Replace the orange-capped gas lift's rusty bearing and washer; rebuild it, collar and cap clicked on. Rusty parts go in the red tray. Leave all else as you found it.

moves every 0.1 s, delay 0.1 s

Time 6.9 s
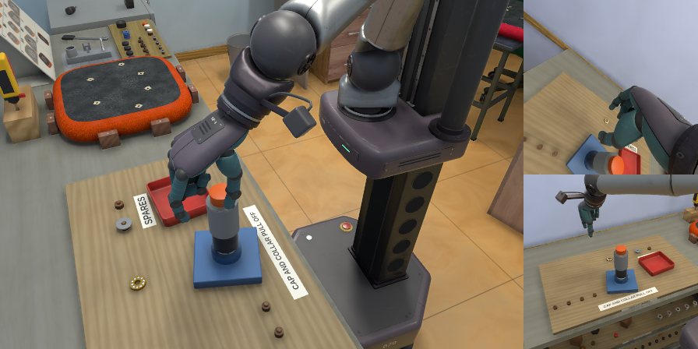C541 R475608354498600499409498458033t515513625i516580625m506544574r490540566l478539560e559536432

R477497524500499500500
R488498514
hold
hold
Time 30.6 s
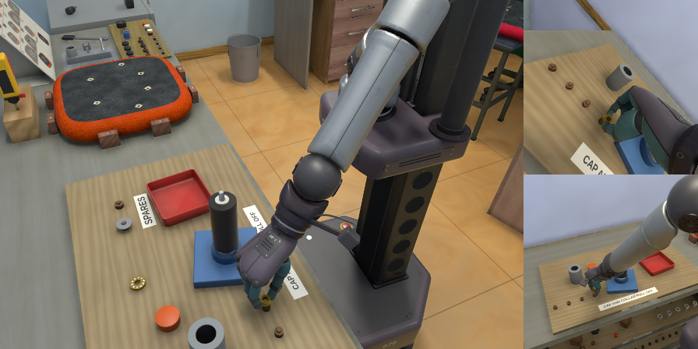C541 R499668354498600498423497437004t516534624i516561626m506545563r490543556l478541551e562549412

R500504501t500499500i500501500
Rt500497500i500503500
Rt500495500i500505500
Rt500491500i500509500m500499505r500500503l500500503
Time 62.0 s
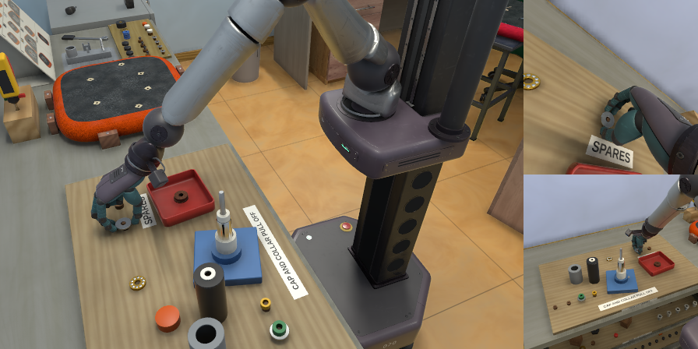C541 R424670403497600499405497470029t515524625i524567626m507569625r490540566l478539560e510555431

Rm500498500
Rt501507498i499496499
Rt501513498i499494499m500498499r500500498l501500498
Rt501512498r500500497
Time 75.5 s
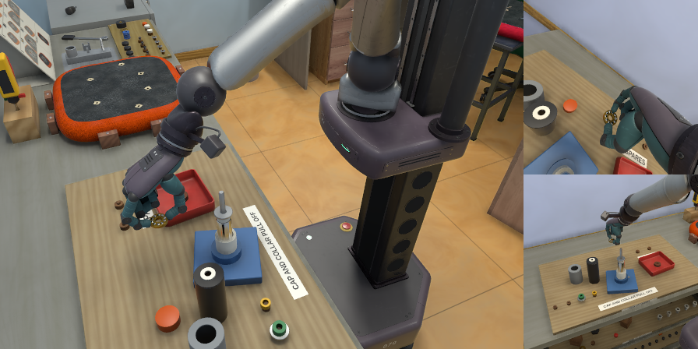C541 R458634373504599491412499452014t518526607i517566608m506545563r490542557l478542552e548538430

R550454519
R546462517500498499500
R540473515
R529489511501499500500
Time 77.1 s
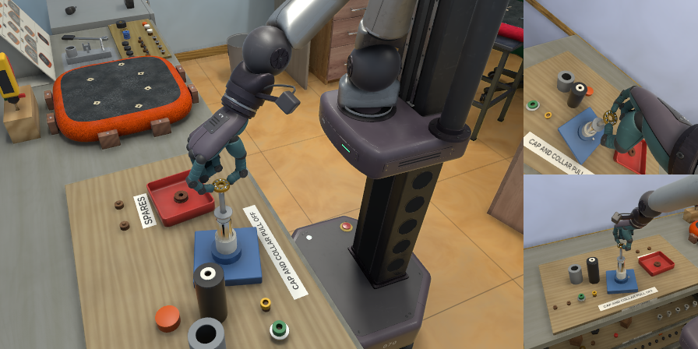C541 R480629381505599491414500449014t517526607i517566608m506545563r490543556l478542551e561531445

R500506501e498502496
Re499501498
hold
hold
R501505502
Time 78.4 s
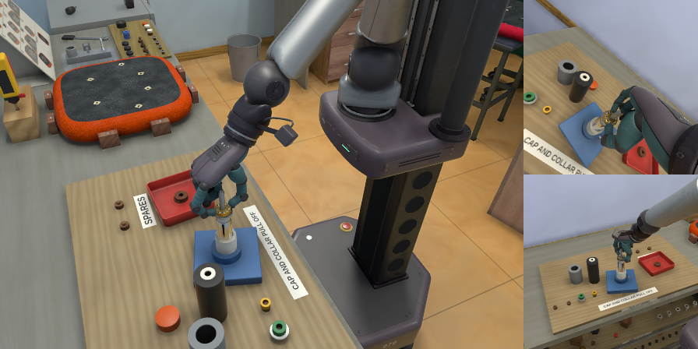C541 R480642381505599491414500449015t516526607i517567609m506545563r490543556l478542551e555533439

Rt499494500i499505500
Rt499491500i499510499m500499505r500498504l500499504
Rt500494499i499507499m500499506r500499503l500499503
Rt500498499m500500506r500498507l501498506
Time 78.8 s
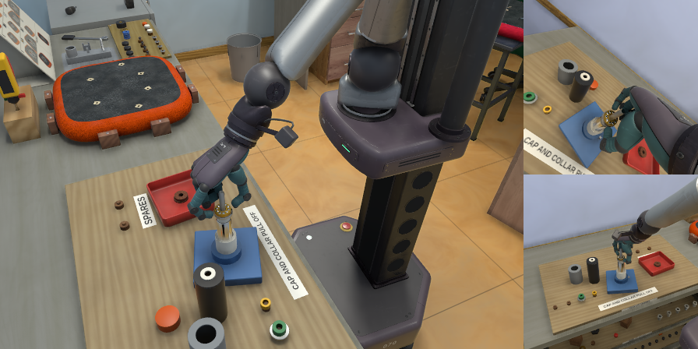C541 R480642381505599491414500449027t516517607i516575608m506544566r490541558l478541553e555533439

Rm500500506r500499504l500500503
Rt500501500m500500505l500500503
Rm500499504r500500502l500500502
R500496501r500500502
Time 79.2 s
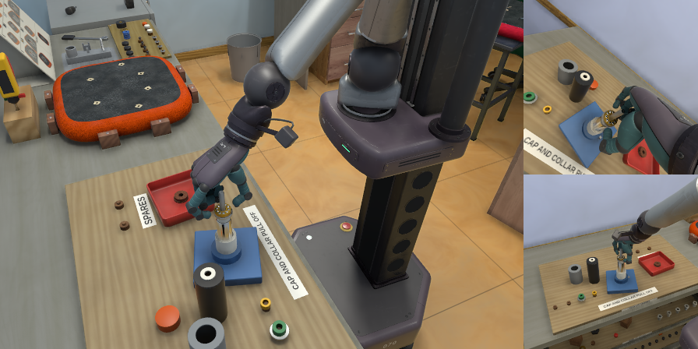C541 R480642381505599491414500449027t516518606i516576608m506544573r490540563l478540557e555533439

R500489502m500500501r500500502
R500479501r500500502l501500501
R501470501r500500502
R501467501
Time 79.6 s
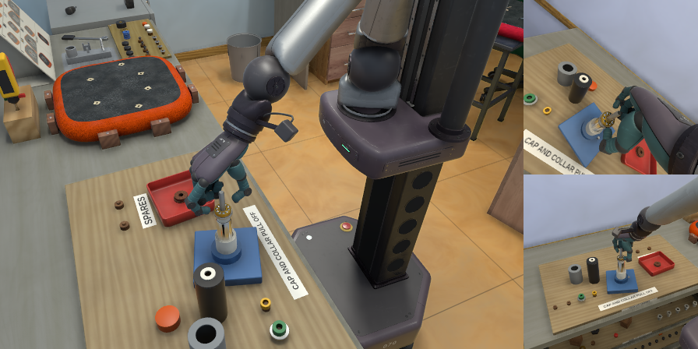C541 R480636381505599491414500449026t516518607i516576608m506544574r490540565l479540559e558532441

R501470501l500499501
R500479502
R500488501
R500495501
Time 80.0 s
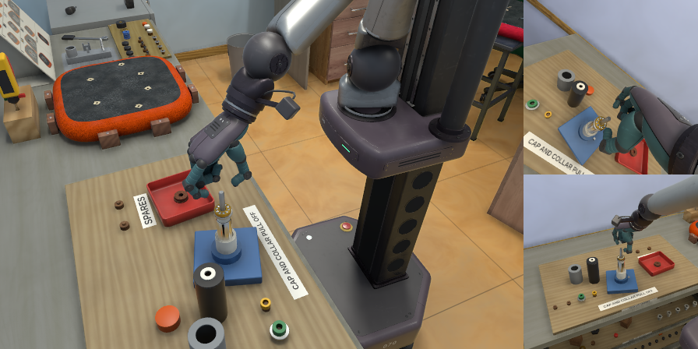C541 R480629381505599491414500449026t516518607i516576608m506544574r490540566l478539560e561531445

hold
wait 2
Rt501499504i500503506m500500505
Rt503491513i501512515m499505523
Rt502481516i503522516m498528544
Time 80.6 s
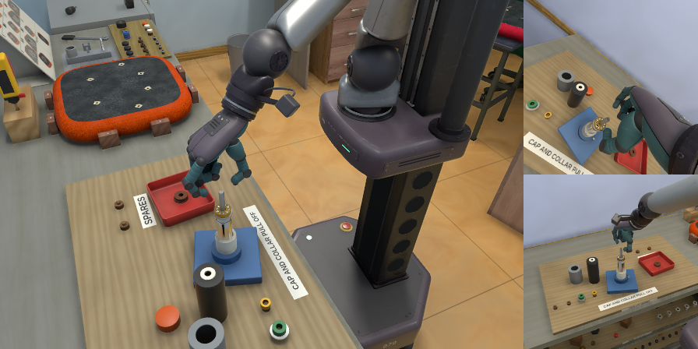C541 R480628381505599491414500449031t517516612i516581615m506543582r490540566l478539560e561531445

Rt497475512i505523510m499552544
Rt498480505i505513503m499555527
Ri505505500m502538507
Rt500495499i503502499m502517500
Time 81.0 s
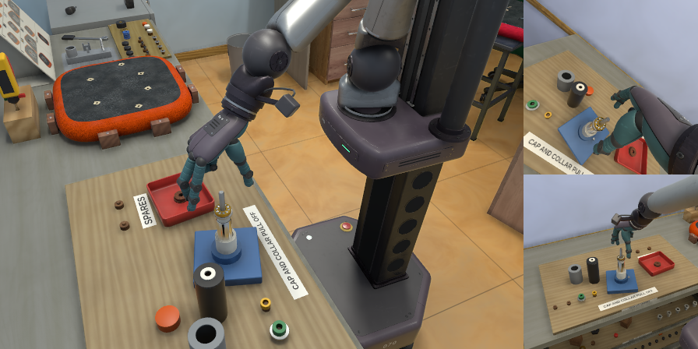C541 R480628381505599491414500449096t516490624i522602626m505600626r490540566l478539560e561531445

hold
hold
hold
R505501494t499510501i501497500m500494500
R511504485499499501500t499516501i501491500m500488500
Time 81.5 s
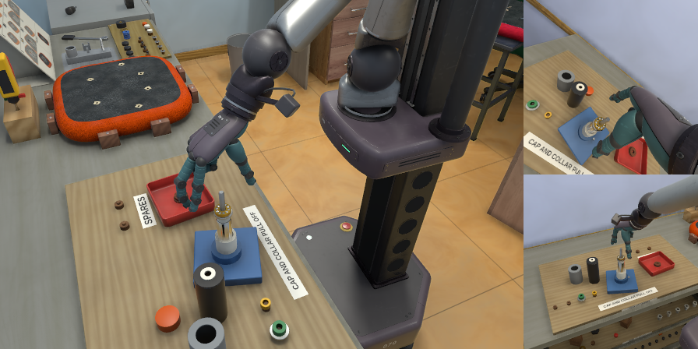C541 R480628381505599491414500449096t516490624i523600626m506605625r490540566l478539560e561531445

R520509470500498502500m500488500e512507478
R527513459501496503500t500511500m500488500e517511469
R532516450502494503500t500513500i500494499m500488500e521516463
R535517446502493503500t500512500i500491499m500488500
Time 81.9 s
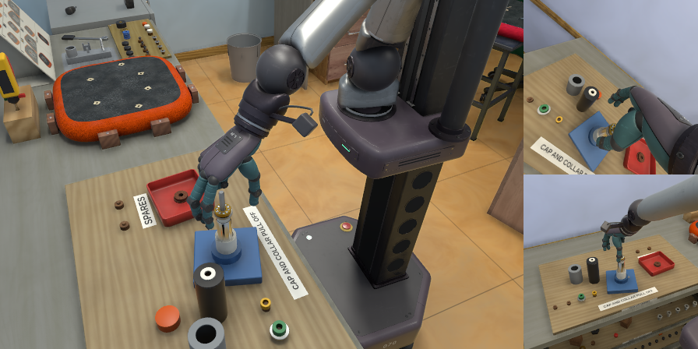C541 R487632368503600492416498446067t515508624i524591626m506589625r490540566l478539560e566534436

R535520445502492503500t500505500i500490500m500488500
R535523447502492503500t500503500i500490500m500495500
R531531452503492503500t500502500i500495500m500496500
R527539459503493503500t500499500i499500500m500499500
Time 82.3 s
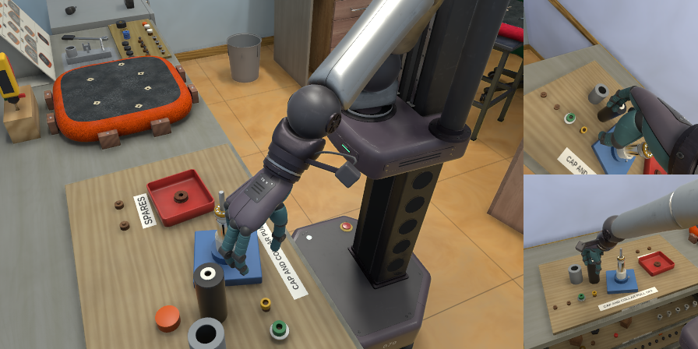C541 R500642348500600496422498438048t515515624i524578625m506578626r490540566l478539560e572542424

R520547469502494502500t500504499i500499499m500496499r500500499l500500499
R514550479501496501500t500501500i500498500m500499500r499500500l501500500
R507543490t500505500i500497500m500498500r500500499
R504533496500498500500t500499500i500500501m500501500r500500501
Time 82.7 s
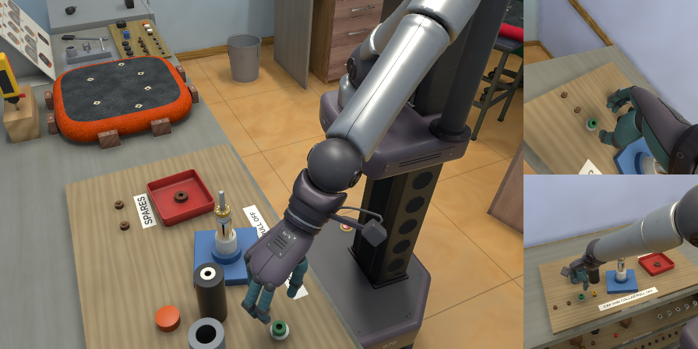C541 R504656341498600498425498434044t515517624i524577625m506576625r490540566l479539559e573550412

R502519499t500499500i500499500
hold
Ri500499500
hold
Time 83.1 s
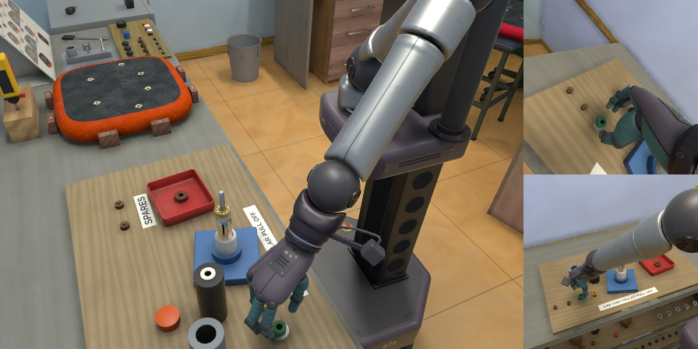C541 R504661341499600498425498433045t515517624i524577626m506577625r490540566l479539560e571552410

hold
R500508502
R500517502
R500524502
R500523501t500505500i500494500m500495500
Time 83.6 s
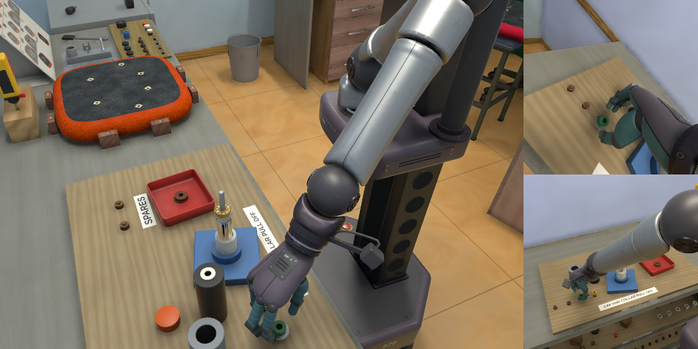C541 R504666341499600498425498433045t515517624i524577626m506577625r490540566l479539560e569554408

R501516501
R501509501i500494500
Rt500504500i500494500m500495500
Rt500504500i500494500
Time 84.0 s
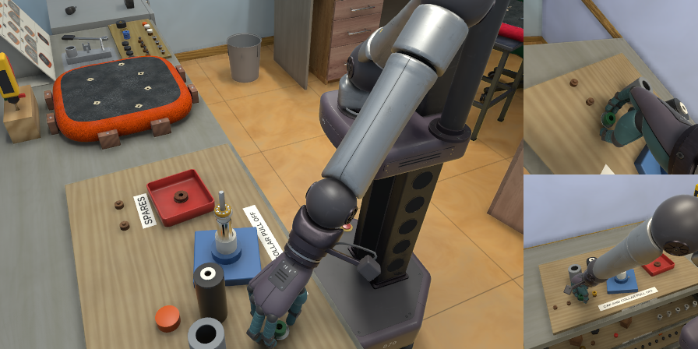C541 R505670341499600498425498433034t515522624i524569626m506572625r490540566l479539560e568556406

Ri500494500m500495500
Rt500504500m500495500
Rt500499500i500499499m500495500
Rt500502500i500497499m500499500
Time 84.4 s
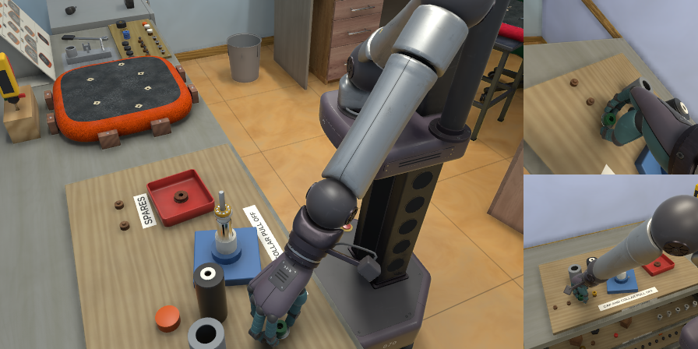C541 R504670341499600498425498433028t515523625i524566626m506567626r490540566l479539560e568556406

Rt501506499i499495499m500499499r500500499l500500499
Rt501512498i499493499m500497499r500500497l500500497
Rt501510498i499494499m500497499
Ri499493498m500496498r500500497
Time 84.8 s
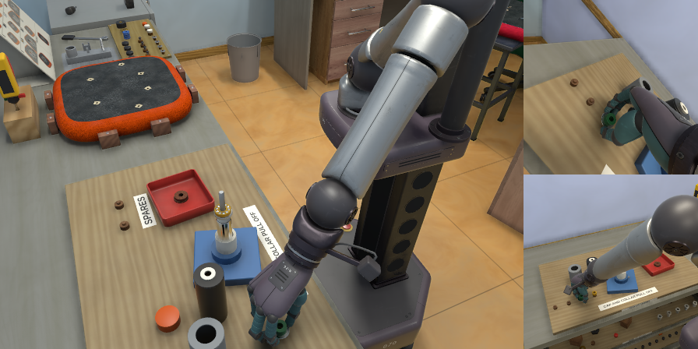C541 R505670341499600498425498433026t515524624i524565626m506567625r490540564l479539557e568556406

R500496501r500500497l501501497
R500491501t501508499m500496499
R499481503i499494499r500500497
R497471507500501501500i499495499m500497500r500500497l500501498
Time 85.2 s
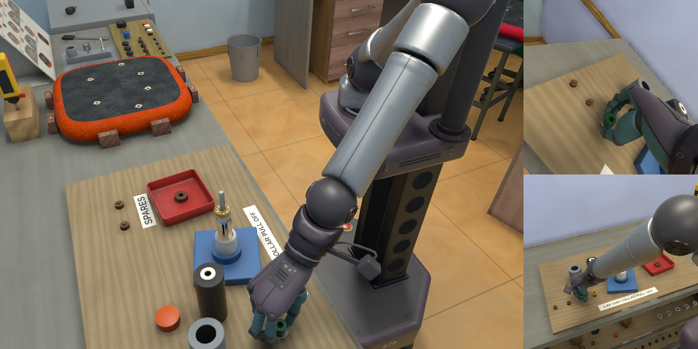C541 R504668341499600498425498433027t515523625i524564626m506566625r490540561l479540554e569554407

R492461515500502500500t501508498m500498499r500501498
R486455525500504500500
R480452534500505500500
R477452539500506500500r499501499
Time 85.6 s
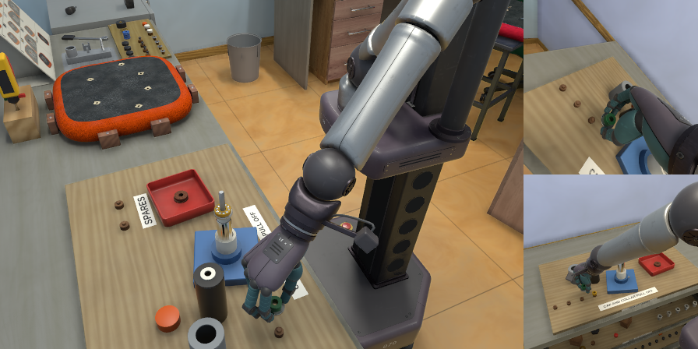C541 R500654348498600498423497436027t515523624i524564626m506566625r490541559l479541553e570547416

R476452540500507500500
R476452541500507500500
R476452541500507500500e506481533
R476452542500506500500
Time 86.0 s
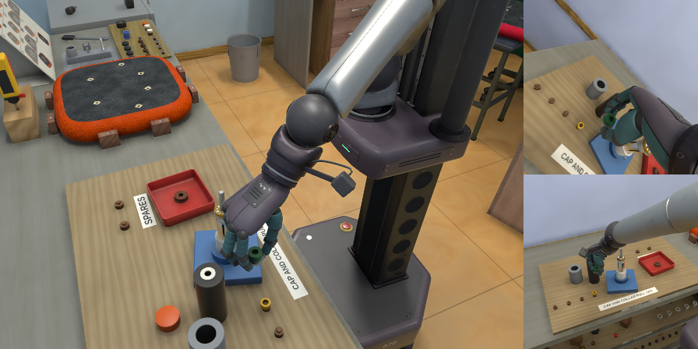C541 R492638361498600498418497442027t515523624i524564626m506566625r490541558l479541553e571539428

R476452541501506500500
R476453541501506500500m500497499r500501499l500501499
R478458537501505500500
R481465532
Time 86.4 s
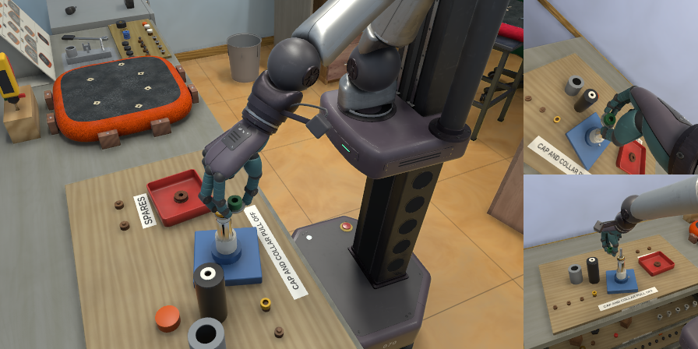C541 R484623374498600498415497448027t515523624i524564626m506566625r490542558l478541552e572533440

R486478524500502500500
R491492517
R495502510
hold
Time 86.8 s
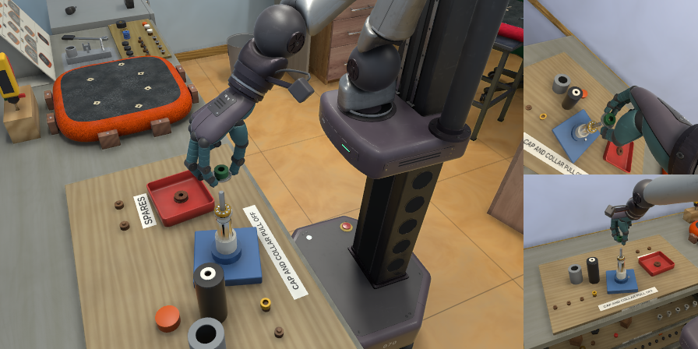C541 R480618381498600499414498449027t515523624i524564626m506566625r490542557l478542552e570531445

hold
hold
hold
R500506500
R499513500
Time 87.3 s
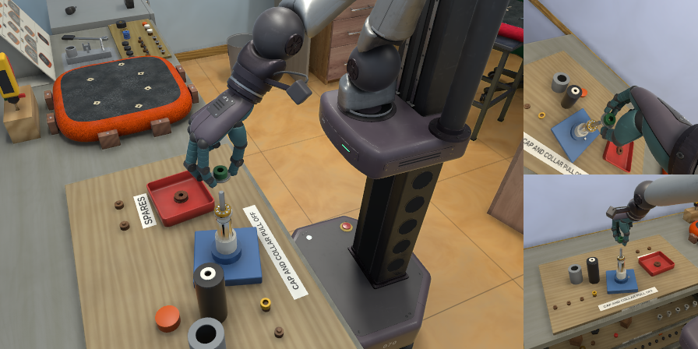C541 R480619381498600499414497449027t515523624i524564626m506566625r490542557l478542552e570531444

R499520500
R500522500
R500518501
R500513501
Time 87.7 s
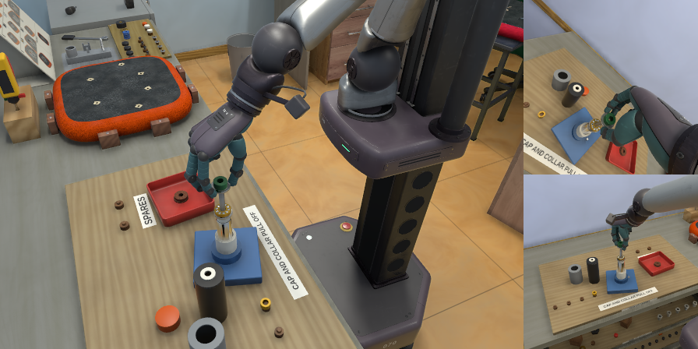C541 R480626380498600499414498450027t515523624i524564626m506566625r490542557l478542552e568533441

R500506502
hold
hold
hold
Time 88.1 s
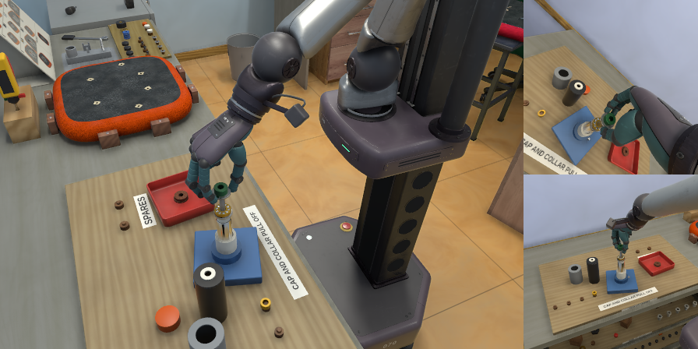C541 R480628380498600499414497449027t515523624i524564626m506566625r490542557l478542552e567533440

R500504501
R500509501
R500516501
R501520501
R501520501
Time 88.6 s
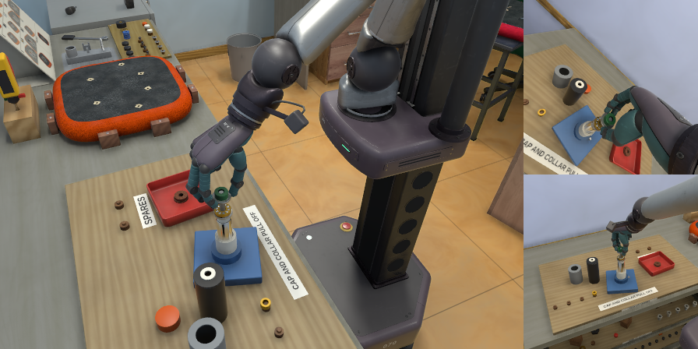C541 R480632380498600499414498450027t515523624i524564626m506566625r490542557l478542552e566533438

R501516501t501506499i500496499m500498500
R500510501t500502500i500499500m500499500
R500505502t500499500i500501500m500501500
Rt500497500i499503500m500503500
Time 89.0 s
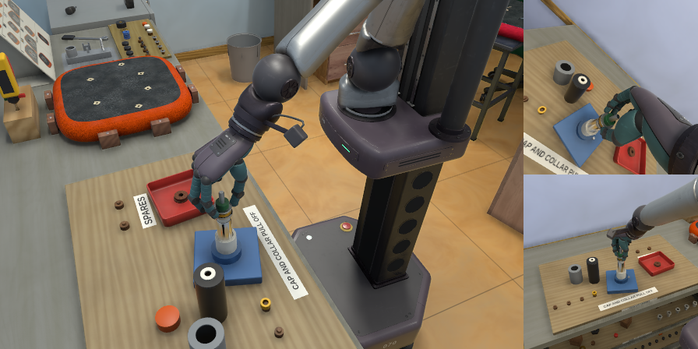C541 R480637380498600499414498450028t515522625i524565626m506567625r490542557l478542552e564534436

R501500501t500495500i499505500m500505500
Rt500491500i500514499m500509500r500498503l500499502
Rt500496500i500511499r500497504l501497503
Ri500506499r500499506l500499503
